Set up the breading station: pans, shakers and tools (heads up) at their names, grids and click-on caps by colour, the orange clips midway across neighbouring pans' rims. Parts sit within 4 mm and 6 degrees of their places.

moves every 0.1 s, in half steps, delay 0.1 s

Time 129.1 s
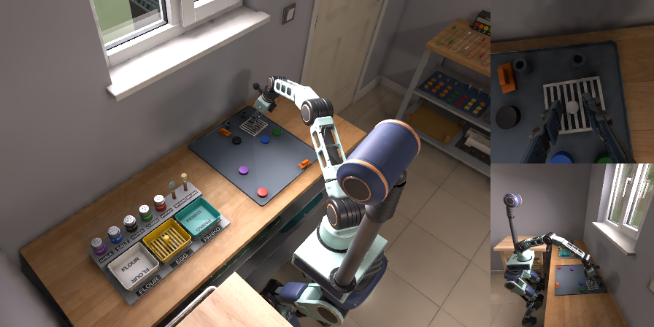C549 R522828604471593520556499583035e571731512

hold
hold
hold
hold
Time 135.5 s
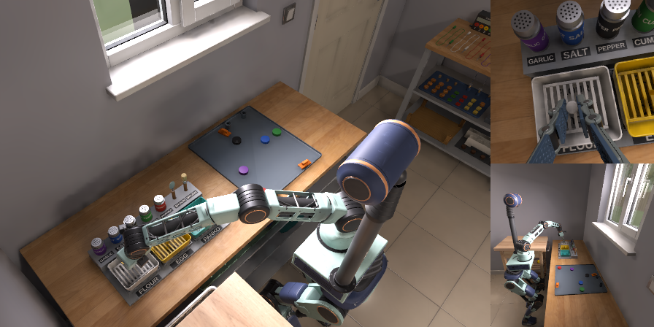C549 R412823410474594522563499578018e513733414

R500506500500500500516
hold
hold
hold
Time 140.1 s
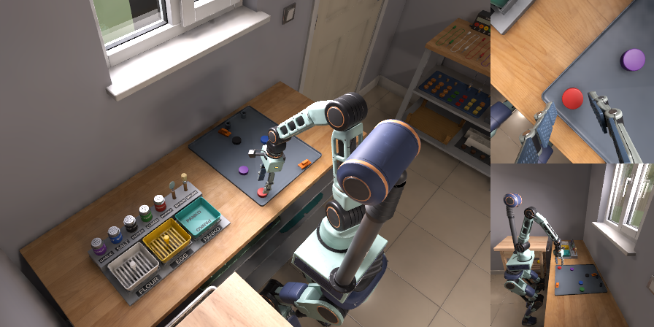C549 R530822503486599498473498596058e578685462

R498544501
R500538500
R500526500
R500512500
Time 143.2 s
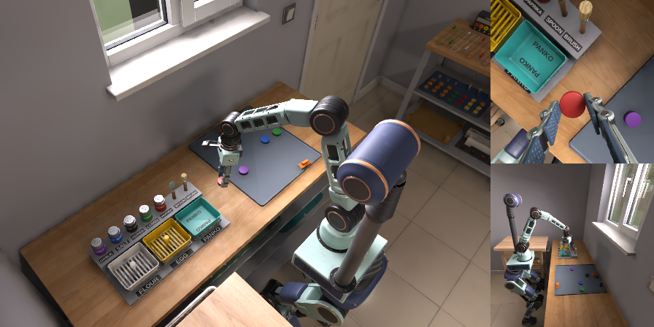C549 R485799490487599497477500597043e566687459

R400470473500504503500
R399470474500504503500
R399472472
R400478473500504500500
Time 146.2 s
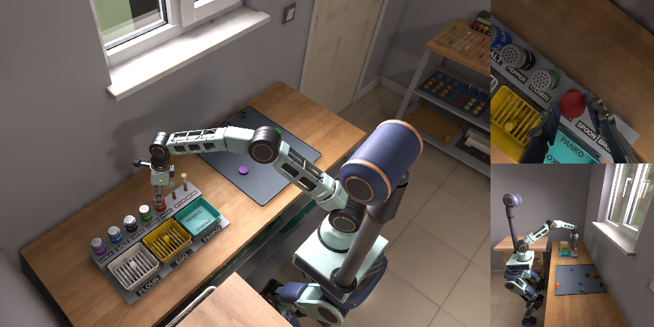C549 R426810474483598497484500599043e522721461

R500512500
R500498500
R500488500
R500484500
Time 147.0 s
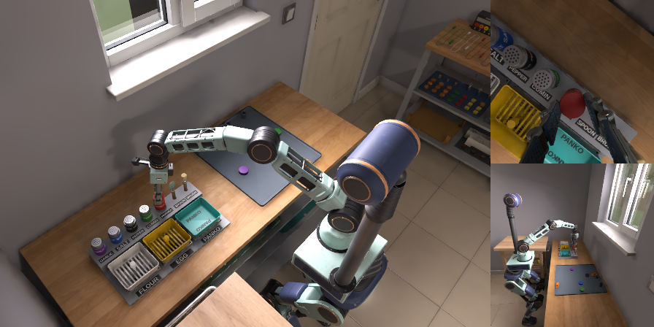C549 R426808474485599497484500599043e522721460

R500514500
hold
R501502502500500500510
hold
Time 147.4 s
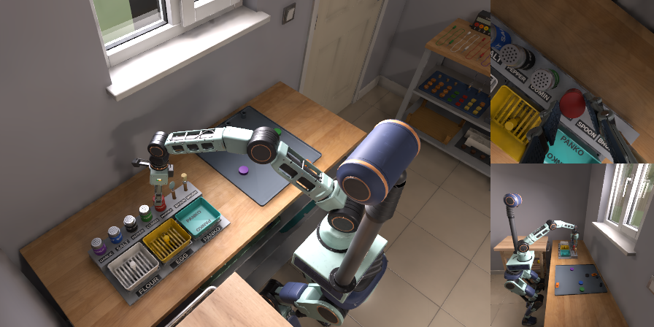C549 R426810474485599497484500599043e522721461

hold
hold
hold
hold
R500484500
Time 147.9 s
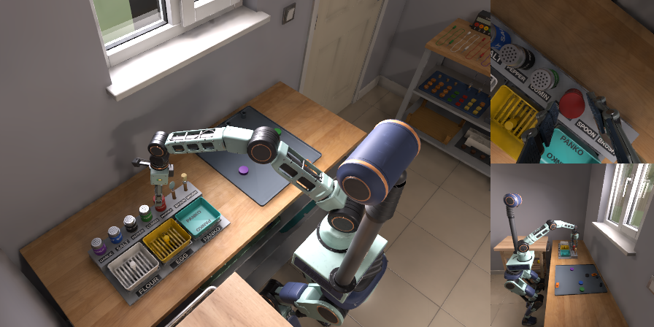C549 R427810474485599497484500599053e522721461

R500466500
R504442502
R510428510
R530426530500504500500
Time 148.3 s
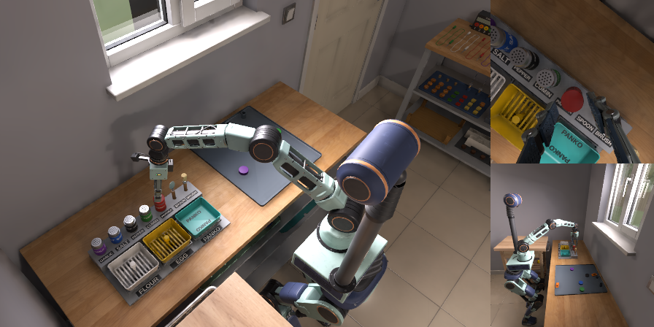C549 R427800474484599497484500599053e523719460

R551438549500512500500
R567464566500522503500
R574488571500528503500
R573508570500532503500
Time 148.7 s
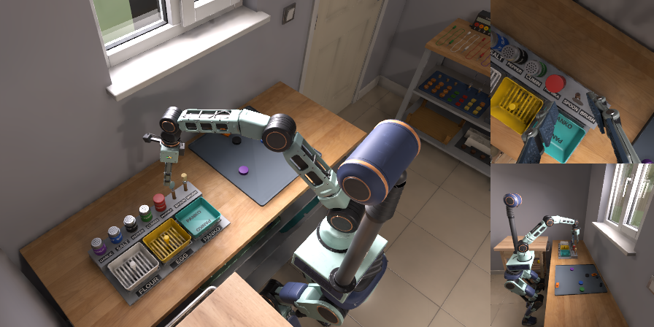C549 R439790486483598499496500600053e533709462

R570514569501536504500
R570516569501538504500
R571516568501536504500
R570518569502536506500
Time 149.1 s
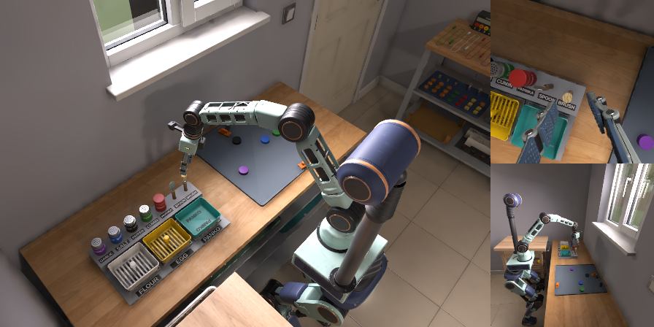C549 R454792501479598504522500597053e545700464

R569516568502536506505
R570516567503536503500
R570516569503538503500
R569514568504536505500
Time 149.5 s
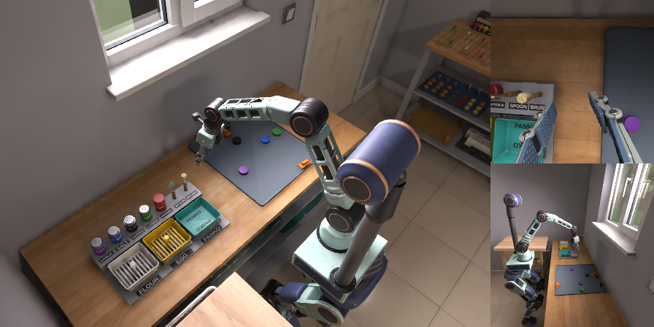C549 R469796516478597512548500588058e553694464

R570516567504536505500
R571516568504536505500
R570516569504536502500
R569514568504536502500
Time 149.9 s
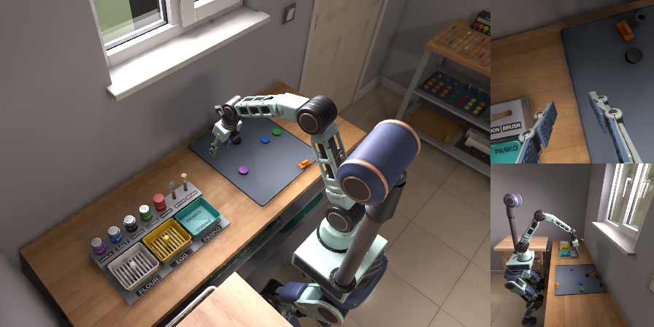C549 R485799531478595520570501571058e559692465

R567514566505536503500
R570516569505538503500
R573516570506538501500
R573516570506536501500
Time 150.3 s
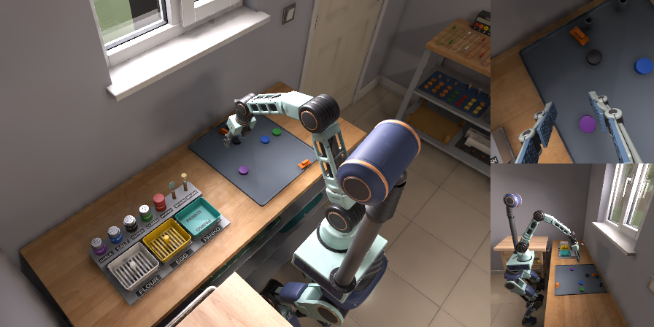C549 R500802546483594529587501549058e561692466

R571514568507536502500
R570514569507538502500
R569516568506536501500
R569516568506536501500
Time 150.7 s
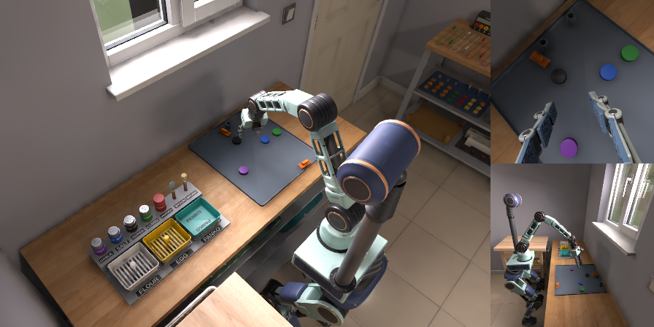C549 R516806561491593536597501523058e560694470

R571516568506536501500
R571518568507538499500
R569520568507536499500
R569524568507534499500
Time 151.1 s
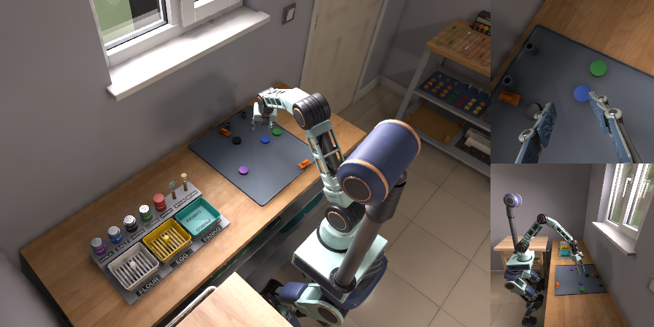C549 R531810576501591541600501496058e557698476

R574528571507530499500
R568534564504522499500
R553536552503512500500
R535536533
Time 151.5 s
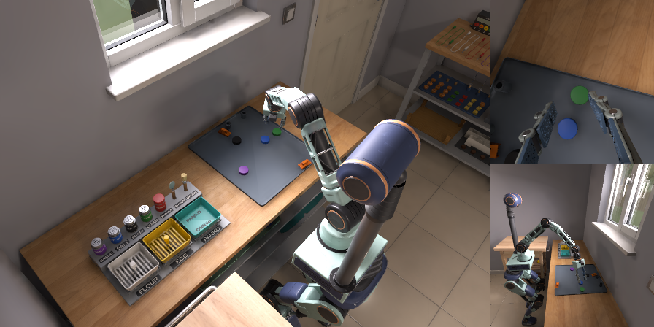C549 R546816590509590543597501477058e554706485

R517530517
R505518506502500499500
hold
hold
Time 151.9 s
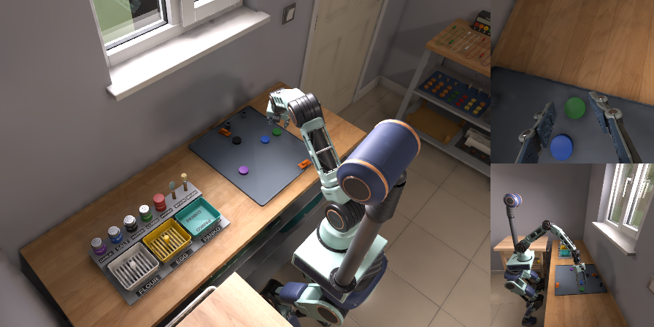C549 R550821594510589544597501476058e555710490

hold
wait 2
R500512500
R498526501
R498540501
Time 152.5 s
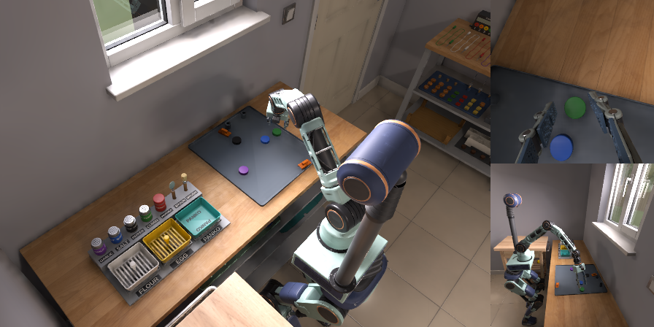C549 R549823594510589544597501476058e554711490

R498542501
R500536500
R498524501
R500512500
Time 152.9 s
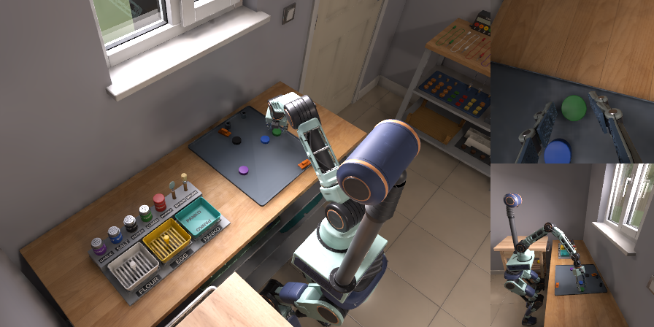C549 R549831594510589544597501476058e553715493

R500504500
hold
R500500500500500500460
R500500500500500500460
R500500500500500500460
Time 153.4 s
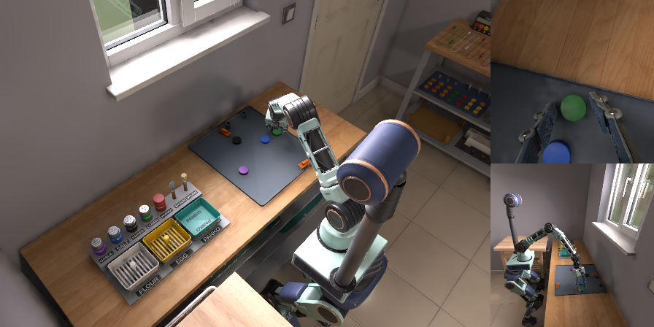C549 R549832594510589544597501476058e552716494

R500500500500500500460
R500500500500500500460
R500500500500500500490
R500500500500500500490
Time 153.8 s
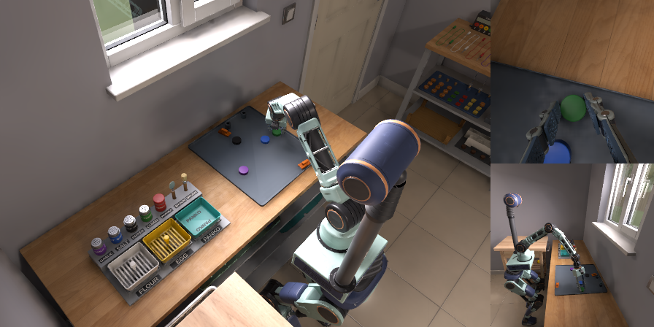C549 R549832594510589544597501476043e552716494

R500500500500500500490
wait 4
R499484498
R496466495
R481452480
